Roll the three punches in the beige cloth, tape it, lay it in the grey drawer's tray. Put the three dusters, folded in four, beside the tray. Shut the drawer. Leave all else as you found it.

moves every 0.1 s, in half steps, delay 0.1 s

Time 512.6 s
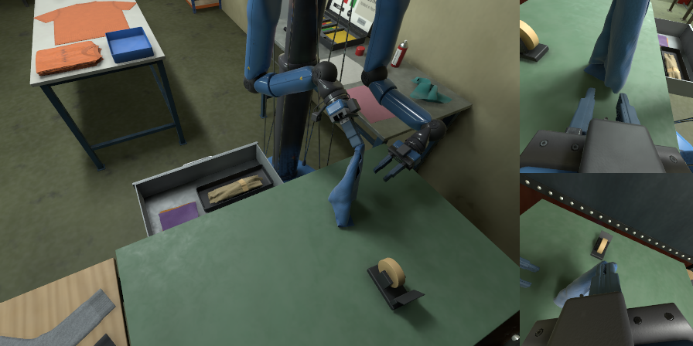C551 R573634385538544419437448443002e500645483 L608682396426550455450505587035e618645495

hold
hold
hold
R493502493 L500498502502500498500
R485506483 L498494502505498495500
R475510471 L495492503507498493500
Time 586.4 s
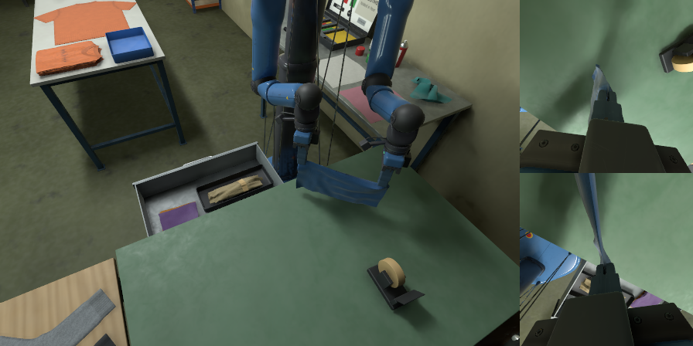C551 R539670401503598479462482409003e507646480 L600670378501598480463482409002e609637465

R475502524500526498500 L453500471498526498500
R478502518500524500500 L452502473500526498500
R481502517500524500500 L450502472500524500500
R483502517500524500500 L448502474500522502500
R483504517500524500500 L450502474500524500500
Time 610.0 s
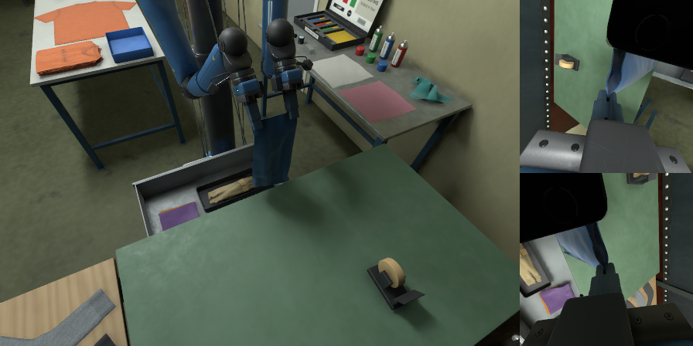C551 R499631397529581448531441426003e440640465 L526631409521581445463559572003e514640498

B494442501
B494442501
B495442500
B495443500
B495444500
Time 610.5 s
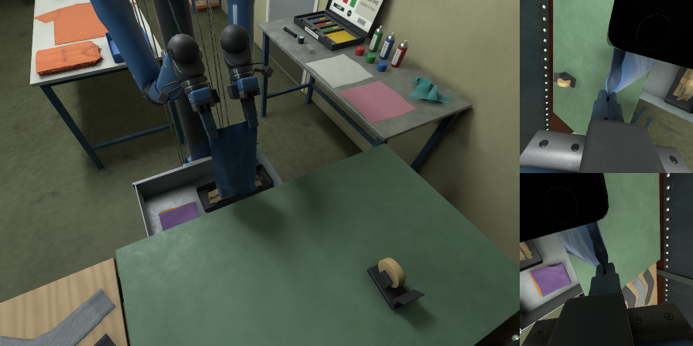C551 R468630386529581448531441426003e410640455 L495631399521581445463559572003e484640488

B495446501
B495448501
B495451500
B495455500
B496460500
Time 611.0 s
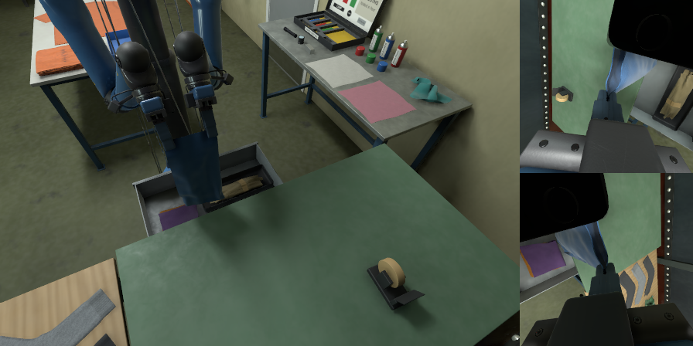C551 R440631377529581448532441426003e382640445 L467631389521581445463559572003e456640478

B497464500
B497469500
B498474501
B498480500
B499486500
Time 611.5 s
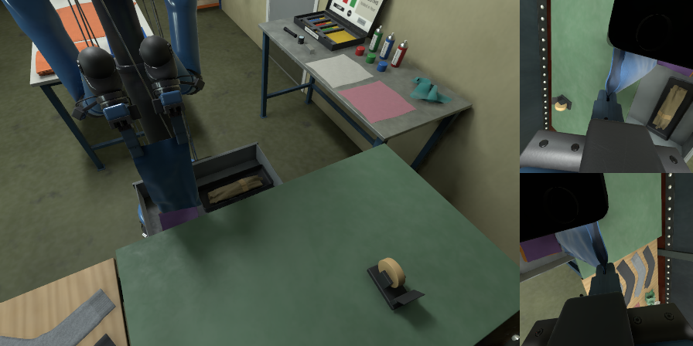C551 R423631370529581449532441426003e365640439 L449631383521581445463559572003e438640472

B499492500
hold
hold
hold
hold
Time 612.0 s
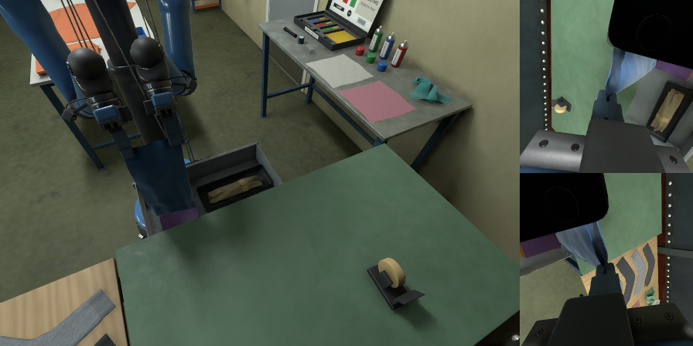C551 R419631369529581448532441426003e361640437 L446631382521581445463559572003e434640471

hold
hold
R494506506 L494506504
R492514512502500501500 L494514513502500501500
R489522520 L489522521
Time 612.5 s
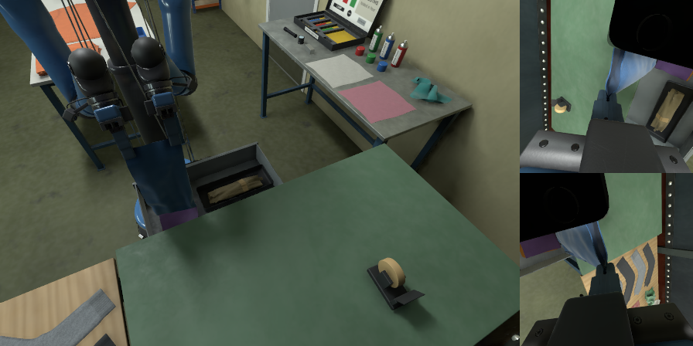C551 R419631369529581449532441426003e360640438 L446631382521581445463559572003e434640471

R487530525502500501500 L485528525502500501500
R484532528502500501500 L485532527
R482532528504500501500 L482532528504502501500
R481532525 L483532526
R483532526504500501500 L483532524503500503500
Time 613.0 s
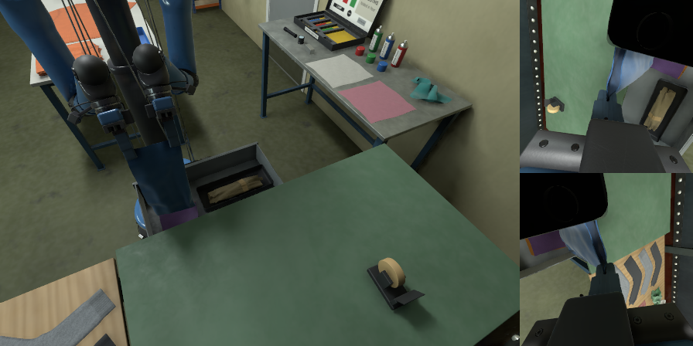C551 R415639376528582450532443424003e353644445 L442639389521582447463557573003e433643480

R483532526 L483532526
R485532527503500503500 L485532527
R484532528 L485532527502500501500
R482532528502500501500 L482532528504502501500
R483532526502500501500 L483532526
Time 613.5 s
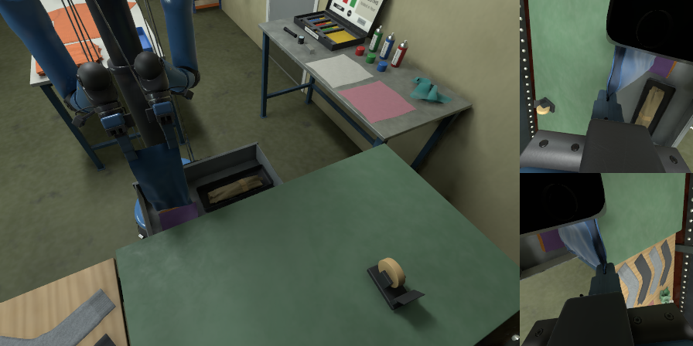C551 R411648383527584452533445423003e345646453 L438648396519583448462555574003e433645491

R483532526504500501500 L483532524504500501500
R485534525506500502500 L485534525504500501500
R488536523506500502500 L488536523505500504500
R489538521506500502500 L490538522505500504500
R489540521505500504500 L491538520506500502500
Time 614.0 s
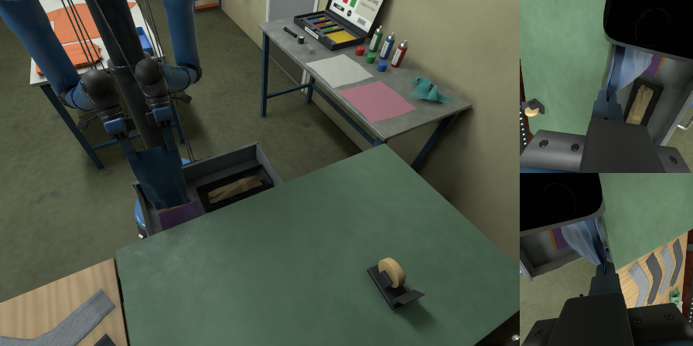C551 R406657390526585455533448421003e337646460 L433657402518585451462552576003e434646500

R491540520505500504500 L489540521508502503500
R491540520508500503500 L489540520507502504500
R492540518508500503500 L492540518507500504500
R494540513508500503500 L496540513506500502500
R499540504508500503500 L499542504506500502500
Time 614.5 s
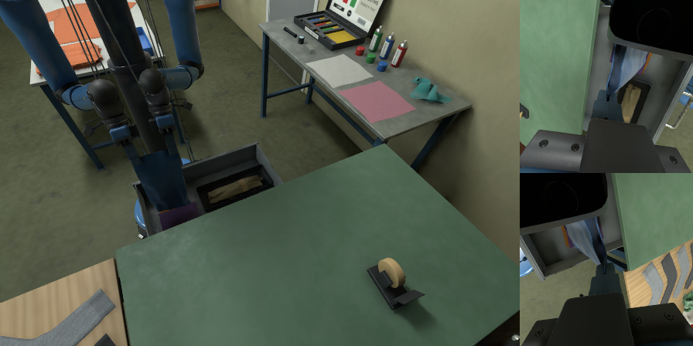C551 R404668395524589460535454418003e331646464 L431668408515589456461546580003e435646507

R502540494505500504500 L502540494507500504500
R508536482505500504500 L508534482
R513530473 L513530473504500501500
R515528469502498501500 L515530469504500501500
R512528470502498501500 L514528471
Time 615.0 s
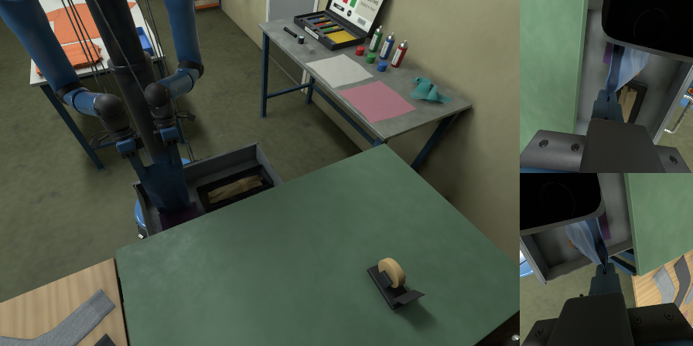C551 R405679393521591465536459416003e333646462 L432679405513591460460541582003e434646505

R513528473504500501500 L513528473502500501500
R513530473 L513530473504500501500
R513530473502500501500 L513530473
R513530475502500501500 L513528473502500501500
R510524478502500501500 L510524478
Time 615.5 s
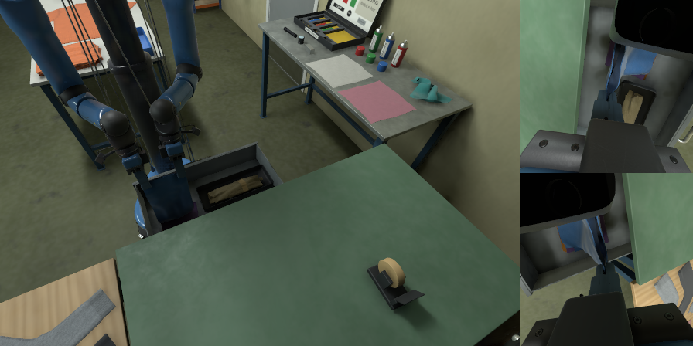C551 R409687385521592467537462415003e339646458 L436687397512592463459539583003e434646497

R507516485502500501500 L507516485502500501500
R504506493 L504508495
hold
hold
hold
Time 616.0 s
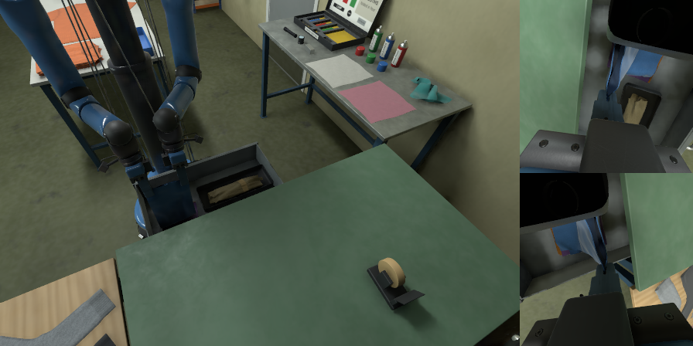C551 R410691381520593468537463415003e341646455 L438691393512593464459537583003e434646494

hold
hold
R500502500
hold
R499500502
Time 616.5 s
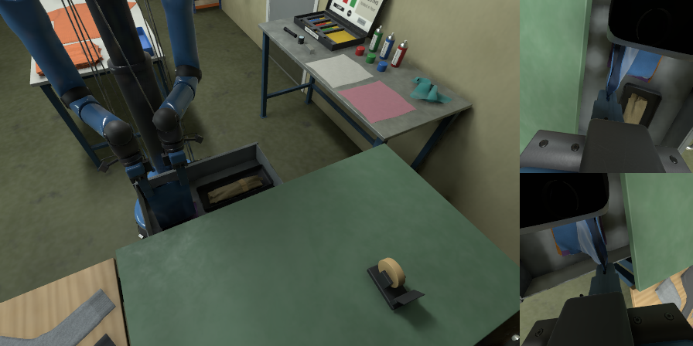C551 R410691381520593468537463415003e341646455 L438691394512593464459537583003e434646494

hold
hold
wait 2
R504500495 L503502492
R506502487502500501500 L505504485
R510506478 L509506480502500501500
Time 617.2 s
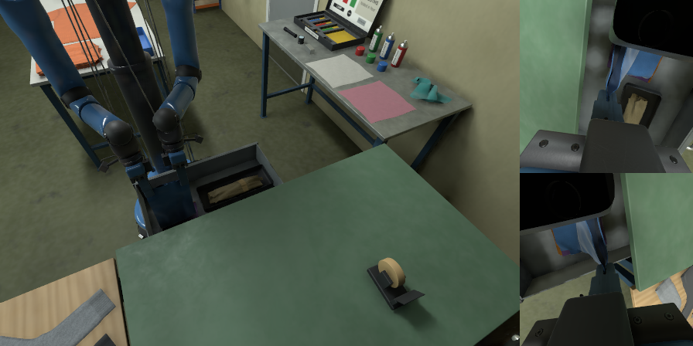C551 R411691381520593468537463415003e342646455 L438691393512593464459537583003e434646494

R513510473502500501500 L513508475
R514510471502500501500 L514508471503502503500
R514508471502500501500 L514508471
R511508472503500503500 L513508473502500501500
R511508474 L511510474
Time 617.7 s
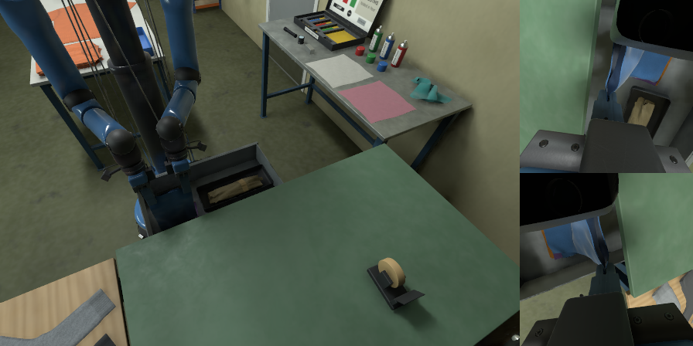C551 R414694374520593470537465414003e347645449 L441694386510593466460535584003e434644486

R512514477502500501500 L510516476502500501500
R509522480 L511522480
R508526482 L508526482502500501500
R508526484502500501500 L508526484
R507526485 L507526485502500501500
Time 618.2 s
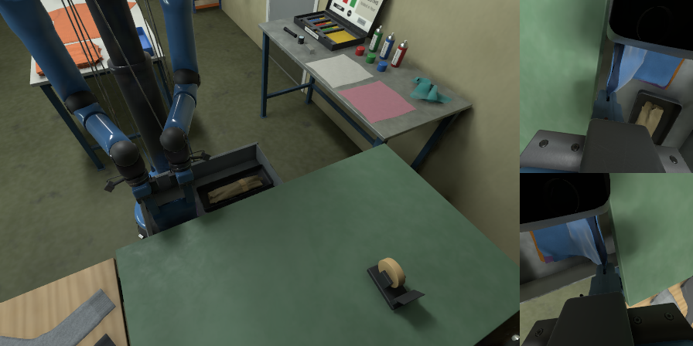C551 R417699367518594472538467414003e352643443 L444699380510594467459534585003e435642479

R506526487 L506526487
R504528495 L503528492
R500530500 L500530500
R499526504 L499524504
R499516504 L499516504
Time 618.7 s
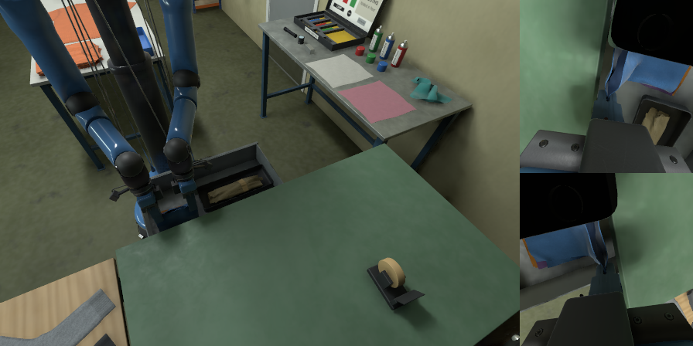C551 R418707365518594472538467413003e354642440 L445707377509594468459533585003e436641475

R499508502 L499508502
hold
hold
hold
hold
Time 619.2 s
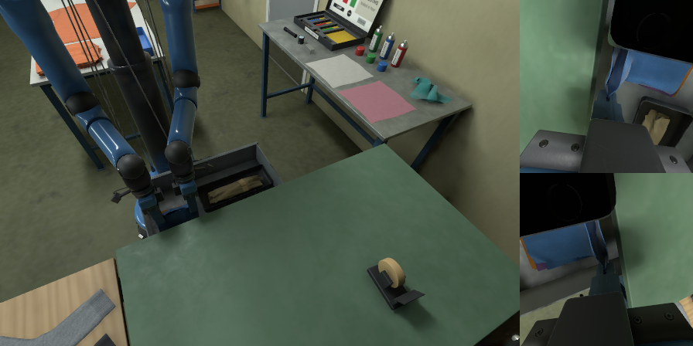C551 R418709365518594472538467413003e354642440 L445709377510594468459533585003e436641475

hold
L502498501
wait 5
R497506503 L499506504
R496514507 L496514507
R494522511 L494522511
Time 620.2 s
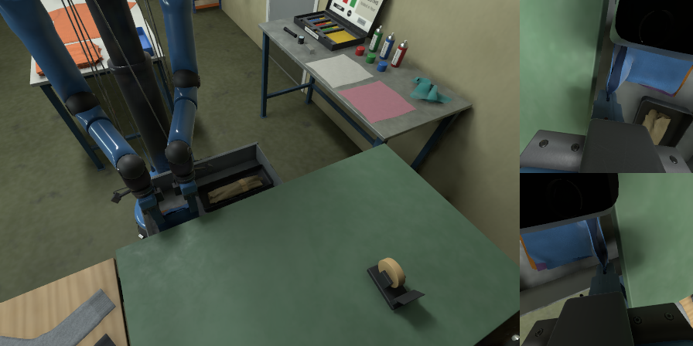C551 R418710365518594472538467413003e354642440 L445710378510594468459533585003e436641475

R496528513498500499500 L494528513498500499500
R492530516 L492530516
R492528518498500499500 L492528518498500499500
R491526520498500499500 L489526520496500499500
R488522523496500499500 L488524523
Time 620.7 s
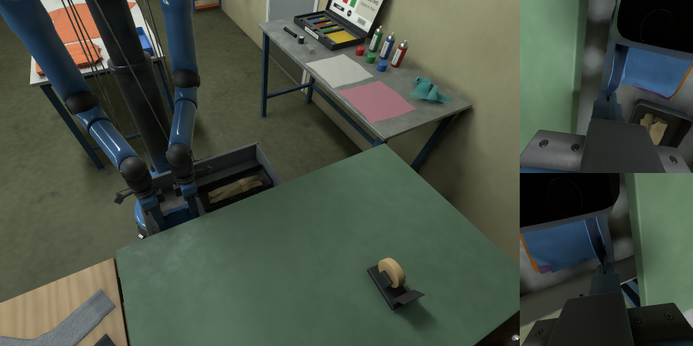C551 R416717369519594471538466414003e352643443 L443717381510594467459534585003e435642478

R487520525 L489520526498500499500
R487520525499500497500 L488518523498500499500
R488520523499500497500 L487520525498500499500
R487520525496500499500 L487522525496500499500
R490522524 L488524523
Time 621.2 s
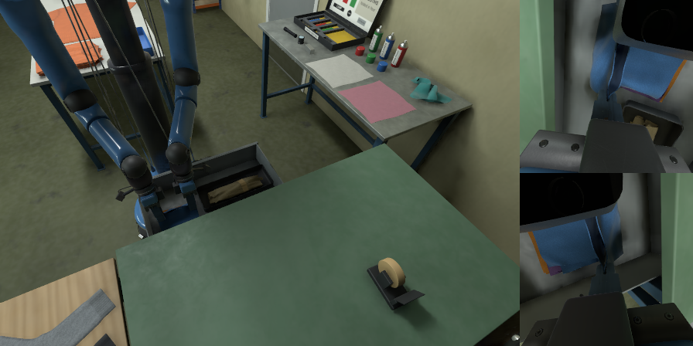C551 R413723376520593469537464415003e348645448 L440723388511593465460537584003e434644485

R489524521498500499500 L489524520496500499500
R489526520498500499500 L490524522
R489526521498500499500 L490526522498500499500
R490524522497500497500 L489526520498500499500
R491524520497500497500 L489526521496500499500
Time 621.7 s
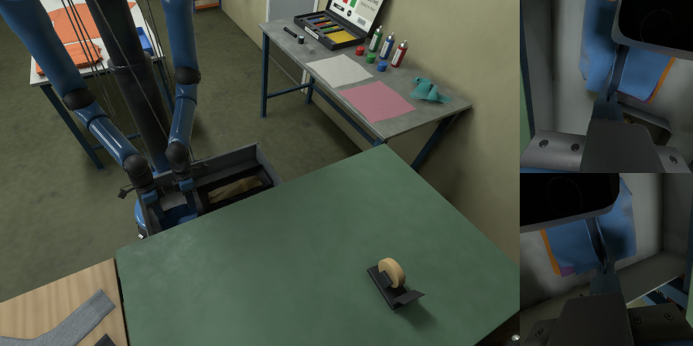C551 R410730382520592467537461415003e344646452 L437730394512592462460539583003e434645490

R489526520 L490526522
R489526520498500499500 L492524518498500499500
R492522516496500499500 L493520515498500499500
R496514511 L494516511498500499500
R498506506
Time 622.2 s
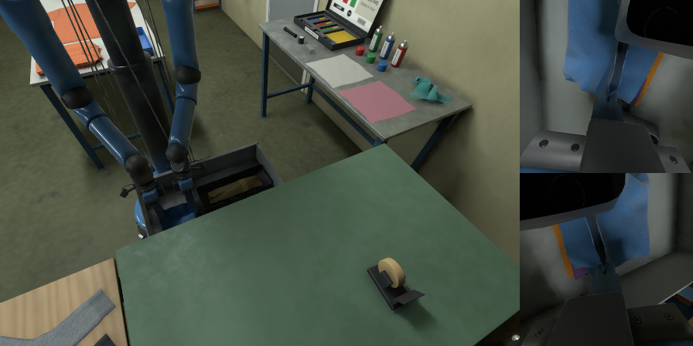C551 R407737387522591464536458417003e342646455 L435736399513591460460542582003e433645493

L499502502
hold
hold
R499504502 L499502504
R499506504 L498506506
R496510507 L496510507
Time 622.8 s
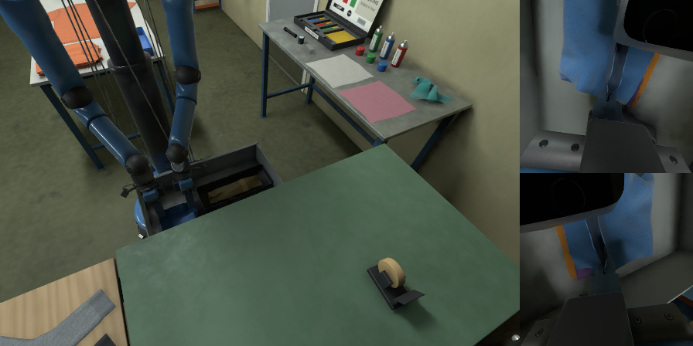C551 R407738388522591464536458417003e342646455 L434738400513591460460542582003e433646493

R495512509 L495512509
R497510509 L496510507
R497508508 L498508506
L499504504
hold
